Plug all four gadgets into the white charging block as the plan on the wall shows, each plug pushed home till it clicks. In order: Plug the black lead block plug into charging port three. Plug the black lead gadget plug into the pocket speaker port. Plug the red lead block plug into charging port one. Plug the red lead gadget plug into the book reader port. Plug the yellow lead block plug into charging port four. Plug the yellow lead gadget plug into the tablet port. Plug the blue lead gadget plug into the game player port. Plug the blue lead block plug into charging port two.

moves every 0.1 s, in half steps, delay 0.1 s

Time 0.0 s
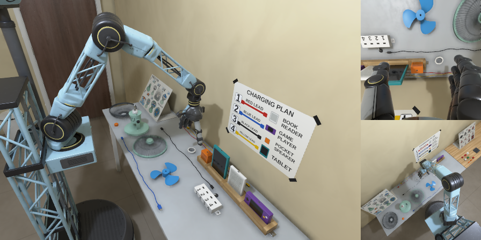C530 R521668499500600500460500592152t500408676i530590678m500590678r470590678e434532463

hold
Ri500503499r500503499
Ri500513494r500513494
Ri500520490r500520490
Ri500527483r500527483
Ri500521485r500521485
Ri500513490r500513490
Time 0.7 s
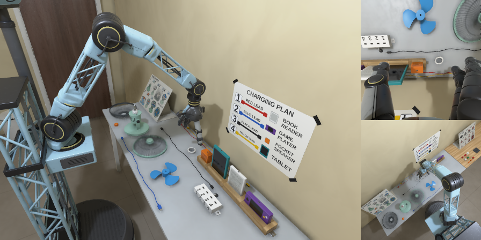C530 R521668499500600500460500592152t500407676i530618662m500590678r470618662e434532463

Ri500507494r500507494
hold
hold
R494506511502506502500t500504500m500497500
R486516530507514503500t500507500i500502498m500493500r500502498
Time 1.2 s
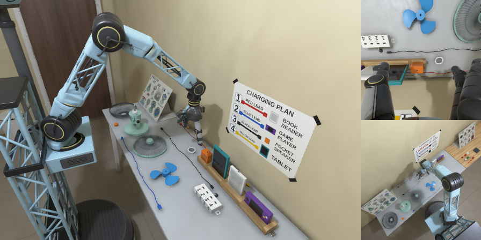C530 R520669500500600501462499592152t500408676i530622659m500589678r470622659e434532464

R476526550509522504500t500510500m500490500
R467530564511528506500t500510499m500490499
R464532571514530507500t500509499m500490499
R462530573514532509500t500508500m500490500
R462528573514532509500t500507500m500490500
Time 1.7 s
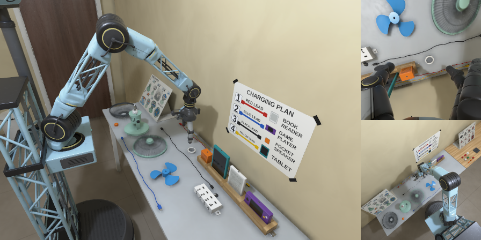C530 R512677517495599512487488598126t500423676i530622660m500572678r470622660e437534468

R462526573515532511500t500507500m500490500
R464522573515532511500t500507500m500489500
R464520573515532511500t500507500m500489500
R462518573513532514500t500508499m500489500
R462516573513530514500t500508500m500489500
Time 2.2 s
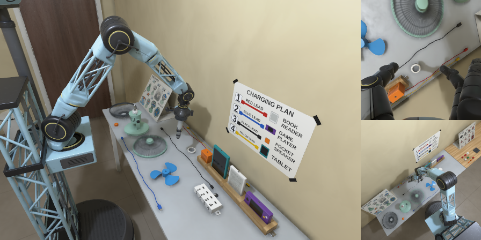C530 R502683538491596526519477595099t500433676i530622660m500556678r470622660e440536473

R464516573514530516500t500509500m500489497
R462516573514530516500t500509500m500489492
R462520573512530518500t500509500m500489488
R462526573512530518500t500509500m500490486
R464534573512530518500t500509499m500490490
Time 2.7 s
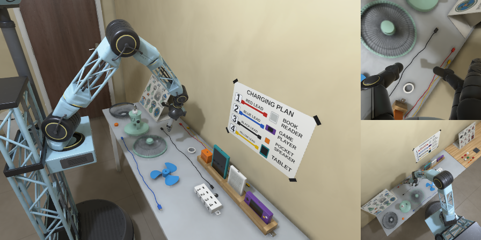C530 R491688558485591539550473582068t500445676i530622660m500537665r470622660e445540477

R464540573512530518500t500510494m500490495
R464550573512528520500t500511489m500490499
R464558573510528520500t500511485m500494500
R464564571510526520500t500510487m500496500
R465566567510524520500t500509492
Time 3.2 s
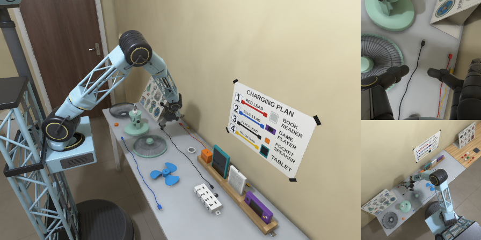C530 R481702578481584551574478564038t500463661i530622660m500525660r470622660e457553482

R471564557510522518500t500507497
R479556545507518515500t500506500
R483544534506514509500t500505501
R489532525504510507500t500503500m500498499
R493518514t500504499i500501499m500495498r500501499
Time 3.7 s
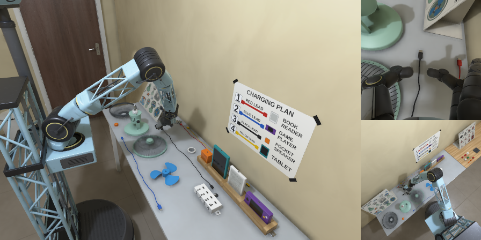C530 R475716590479579558585486550028t500472658i530622660m500523660r470622660e468569484

R497506507502502502500t500502500i500503497m500501500r500503497
Ri500503497m500498499r500503498
Ri500505496m500502501r500505496
Rr500503497
Ri500503497m500502501
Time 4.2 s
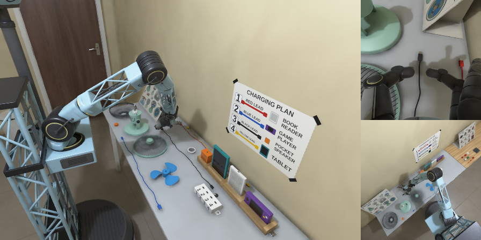C530 R475717591479578559586486549025t500474658i530624658m500522660r470624658e470571483

Rr500501499
Rr500503497
hold
R496508509
R492520522500502500500
R487530533500504500500r500504496
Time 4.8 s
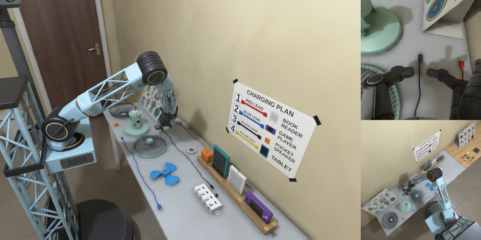C530 R474719593479578559586486549026t500474658i530625657m500523660r470622659e470573485

R486534540
R486536538500504498500
R488536531
R492530518
R496524509
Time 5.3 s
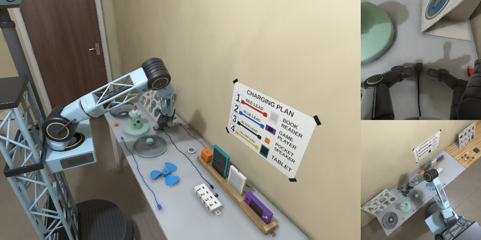C530 R471728602481578559587486547026t500474658i530625657m500523660r470622659e474582491

R498514502
R500506500
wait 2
R502504500
R502506500
R502508500
R502506500t500500501
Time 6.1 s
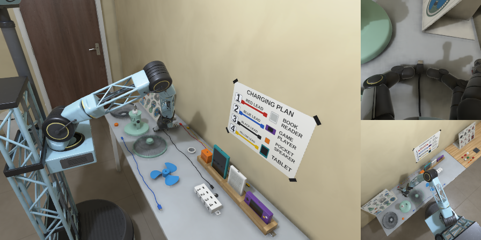C530 R471730602481578559587486547026t500474657i530625657m500523660r470622659e475584492

hold
hold
Rt500502501m500496500r500503498
Rt500504501m500495500
Rm500495500
Rt500503501m500495500
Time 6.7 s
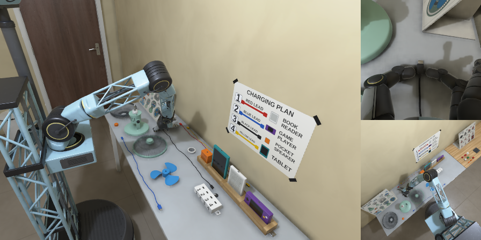C530 R471730602481578559587486547019t500477657i530625657m500520660r470624658e475584492

Rt500503501m500495500
Rm500495500
Rt500503501m500495500
Rt500499501m500499500
Rt500500499i500499501m500497498r500499501
Rt500502498i500493506m500494496r500494506
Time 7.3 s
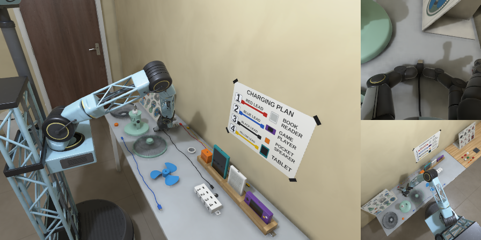C530 R471730602481578559587486547011t500479657i530624657m500514660r470624657e475584492

Rt500504499m500493496r500493506
Ri500492506r500492506
Ri500492506m500492496r500492506
Ri500492506r500492506
Rt500505499i500492505r500492505
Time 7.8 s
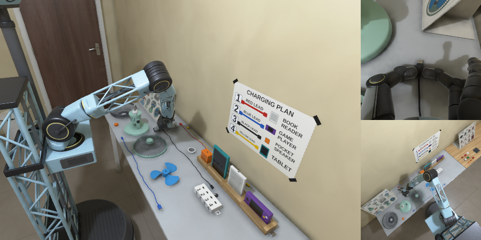C530 R471730602481578559587486547010t500480657i530613667m500513660r470615665e475584492

Ri500492505r500492505
Rt500505498i500492505m500493497r500492505
R500504500t500509496i500492504m500486493r500492505
R498498500t500514492i500495502m500478486r500492505
R498492500t500517490i500496502m500474482r500492505
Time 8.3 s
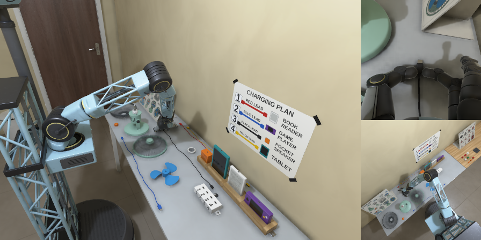C530 R471730602482578559587485547009t500480658i530600674m500513660r470611667e475584491

R498488500t500518489i500497502m500473482r500492505
R498482500t500519489i500496502r500492505
R500476500500500502500t500516491i500495502m500477486r500492505
R500470500t500512493i500494503m500482489r500491504
R500470500t500509495i500495502m500486492r500493503
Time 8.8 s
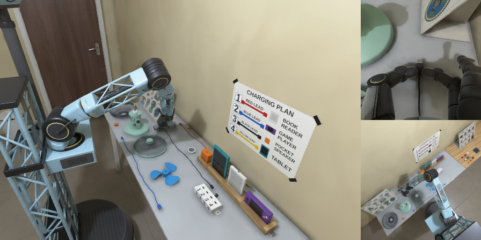C530 R471724602481578560587486546009t500480658i530594676m500513661r470598675e473579491

R500474500i500498501
R500478500i500501500r500498501
R500486500
R500494500
hold
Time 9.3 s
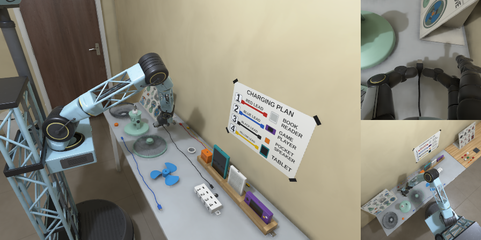C530 R471720602481578560587486547009t500480658i530594677m500513661r470593677e470575491

hold
R503472497500498500500e481470508
R505442497500494500500i500501499r500501499e464442512
R505414497500492500500t500510494m500485492e449426509
R509402494498490500500e442420506
R511394494498488500500t500512493m500483490e437420503
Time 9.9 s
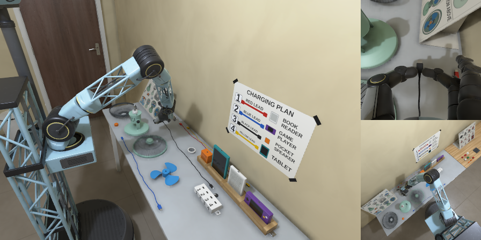C530 R472706601478578559585486550009t500480658i530594677m500513661r470594676e460560492

R509392494498488500500t500514492m500480488
R509394494498488500500t500515491m500478486
R511392494500488500500t500517489m500475483
R511392494500488500500t500518488m500473481
R511394494498488502500
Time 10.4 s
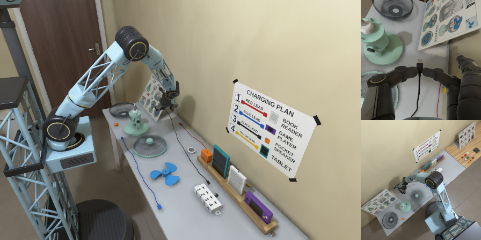C530 R475677600473579556579485559009t500481658i530595676m500513661r470594676e445543490

R511394494498486502500
R511392494500486502500
R511392494500488500500
R511392494500488502500
R513394493500488502500
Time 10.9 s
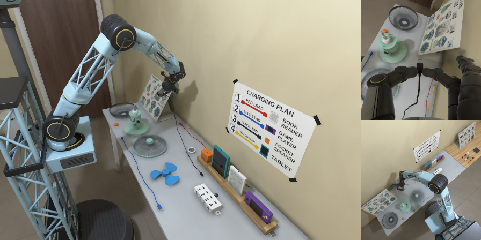C530 R477648598467579552572486567009t500481658i530595676m500513661r470594676e434534487

R516394490500486502500
R514394491500486502500
R517394492500486502500
R520396490500486502500
R522396487500486502500
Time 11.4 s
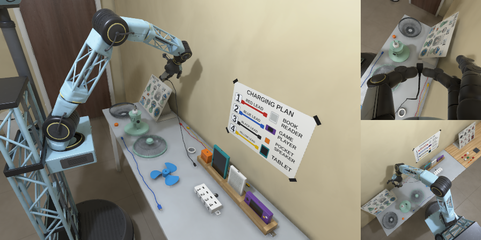C530 R481619595461578548564486576009t500481658i530595676m500513661r470594676e429530485

R523396485500484502500
R523398485500484502500
R520408490500486502500
R515418493500488502500
R509428496500492502500
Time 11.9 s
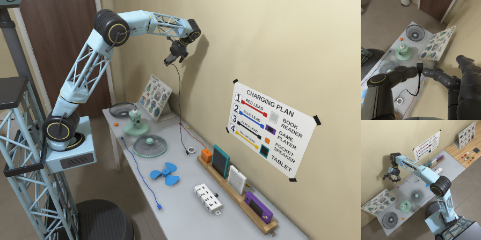C530 R487592591455578543554486583009t500481658i530595676m500513661r470594676e432532486

R506438499500494502500
R502446500500494502500
R502452500
R502454500500496500500
R500454500500496500500t500517489i500499500m500475483
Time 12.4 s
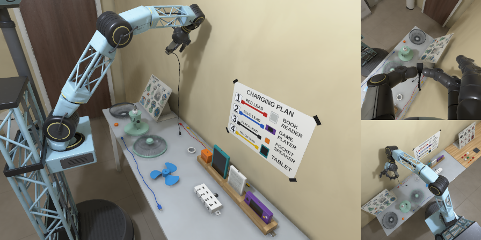C530 R488576591452578540550486586009t500481658i530595676m500513661r470594676e433534489

R500460502t500514491i500497501m500480487r500497502
R500468500500498502500t500510494i500497501m500485492
R500482498t500509494i500499501m500487493r500498501
R500494500500498500500i500501500r500501500
Rr500502499
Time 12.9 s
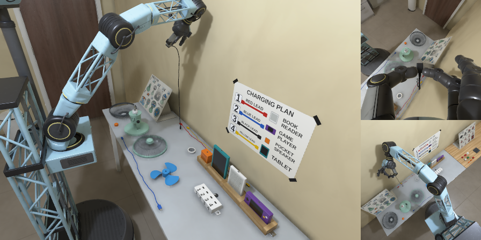C530 R488568591451578539548486587009t500481658i530592677m500513661r470592678e434535491

Ri500501499
hold
hold
hold
hold
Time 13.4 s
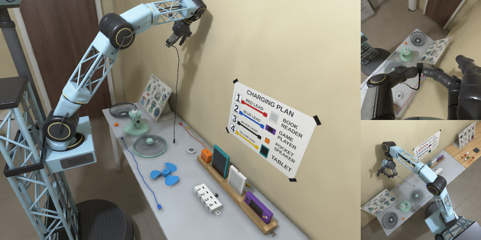C530 R488568591451578539547486587009t500481658i530593676m500513661r470594677e435535491

hold
hold
hold
hold
hold
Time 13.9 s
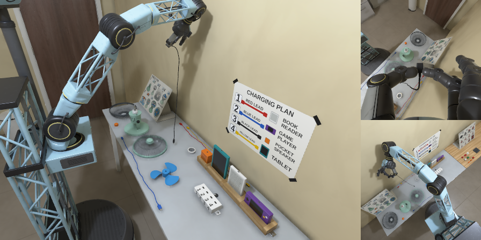C530 R488568591451578539547486587009t500481658i530594676m500513661r470594677e435535491

hold
hold
hold
hold
hold
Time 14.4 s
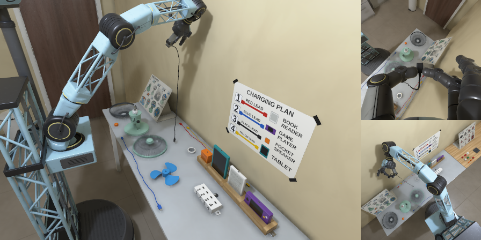C530 R488568591451578539547486587009t500481658i530594676m500513661r470594677e435535491

hold
hold
hold
hold
hold
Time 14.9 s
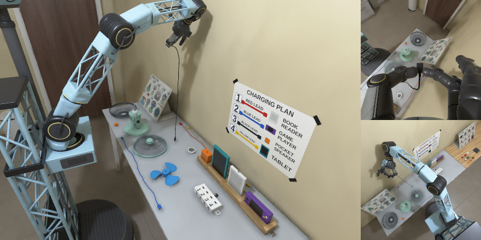C530 R488568591451578539547486587009t500481658i530594676m500513661r470594677e435535491

hold
hold
hold
hold
hold
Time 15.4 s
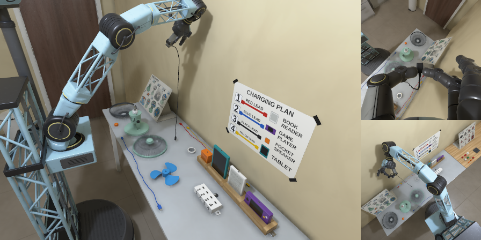C530 R488568591451578539547486587009t500481658i530594676m500513661r470594677e435535491

hold
hold
hold
hold
hold
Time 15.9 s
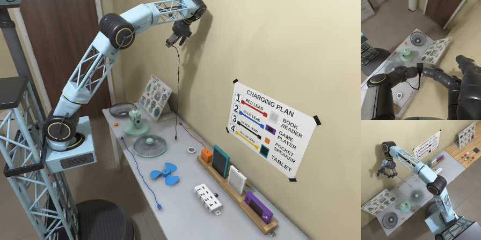C530 R488568591451578539547486587009t500481658i530594676m500513661r470594677e435535491

hold
hold
hold
hold
hold
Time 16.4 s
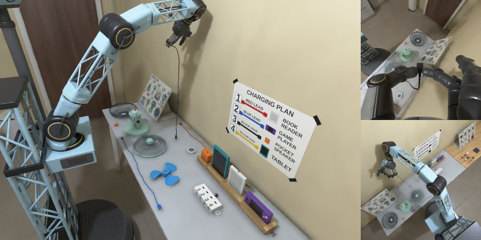C530 R488568591451578539547486587009t500481658i530594676m500513661r470594677e435535491

hold
hold
hold
hold
hold
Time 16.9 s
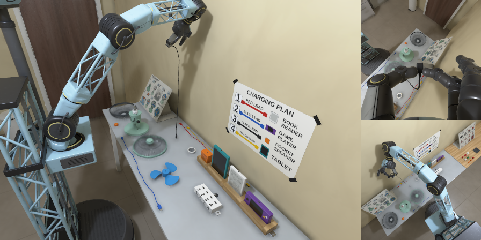C530 R488568591451578539547486587009t500481658i530594676m500513661r470594677e435535491

hold
hold
hold
hold
hold
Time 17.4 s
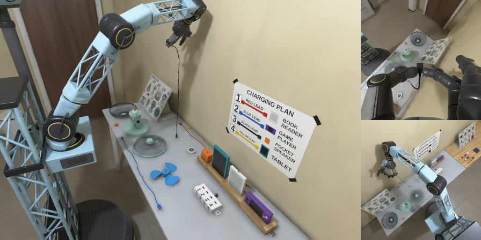C530 R488568591451578539547486587009t500481658i530594676m500513661r470594677e435535491

hold
hold
hold
hold
hold
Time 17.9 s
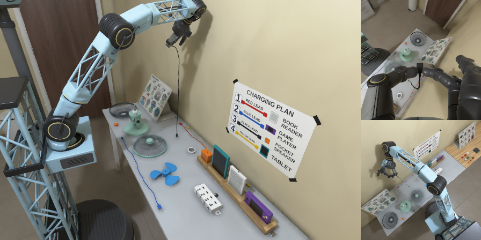C530 R488568591451578539547486587009t500481658i530594676m500513661r470594677e435535491

hold
hold
hold
hold
hold
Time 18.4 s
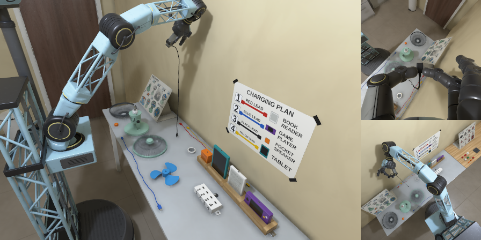C530 R488568591451578539547486587009t500481658i530594676m500513661r470594677e435535491

hold
hold
hold
hold
hold
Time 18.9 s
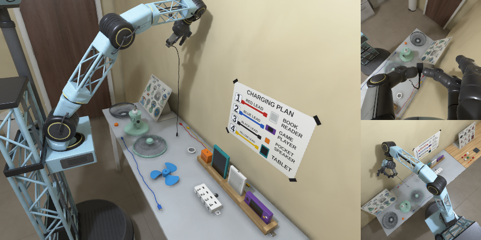C530 R488568591451578539547486587009t500481658i530594676m500513661r470594677e435535491

hold
hold
hold
hold
hold
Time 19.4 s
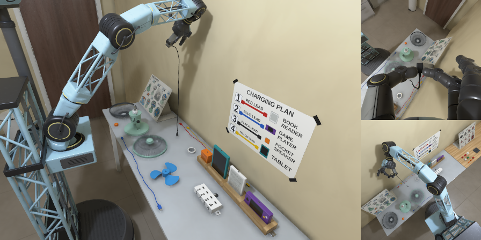C530 R488568591451578539547486587009t500481658i530594676m500513661r470594677e435535491

hold
hold
hold
hold
hold
